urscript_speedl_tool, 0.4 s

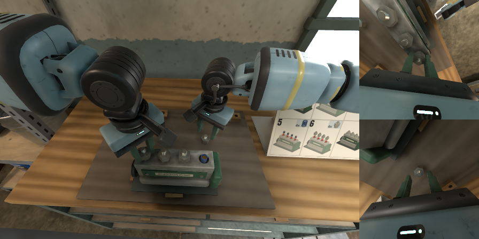R 91 397 301, 0 100 0, -79 0 62, 41. L -88 326 183, 0 100 0, -76 0 -65, 27. Base. Head 3 48. Camera 473, 0 74 67, 100 0 0

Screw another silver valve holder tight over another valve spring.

speedl(in_tool([0.000, 0.000, 0.000, 0.00, 0.00, 0.00]), a=5) # right
rq_move(161) # right
speedl(in_tool([-0.002, -0.001, 0.000, 0.00, 0.01, 1.75]), a=5) # left
rq_move(255) # left
set_base([0.000, 0.000, 0.000])
set_head([0.00, 0.00])
